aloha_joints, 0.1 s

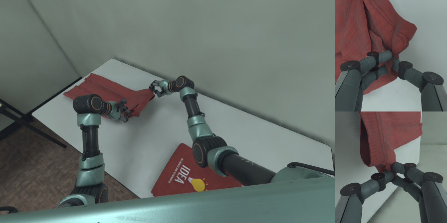R joints 32 -13 66 32 -62 -53, 696 21 143, 50 65 -57, 37 43 82, 0, tips 0 -4 141, 12 8 145, -12 7 144. L joints 11 1 112 20 -98 26, 534 165 142, 39 -32 -86, -89 -36 -26, 0, tips 0 7 142, 12 -7 144, -12 -8 145. Torso joints 718. Base. Head -6 54. Camera 127 -7 710, 58 -6 -81, -10 -100 0
[0.189, 0.012, 1.959, 0.344, -1.715, 0.450, 0.00, 0.000, 0.007, 0.142, 0.012, -0.007, 0.144, -0.012, -0.008, 0.145, 0.560, -0.224, 1.155, 0.564, -1.086, -0.932, 0.00, 0.000, -0.004, 0.141, 0.012, 0.008, 0.145, -0.012, 0.007, 0.144, 0.718, 0.000, 0.000, 0.000, -0.099, 0.950]

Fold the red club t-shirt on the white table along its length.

[0.184, 0.012, 2.023, 0.348, -1.741, 0.497, 0.00, 0.000, -0.015, 0.128, 0.012, 0.010, 0.136, -0.012, 0.011, 0.135, 0.557, -0.217, 1.233, 0.556, -1.178, -0.872, 0.00, 0.000, 0.017, 0.128, 0.012, -0.010, 0.135, -0.012, -0.010, 0.135, 0.718, 0.000, 0.000, 0.000, -0.100, 0.950]
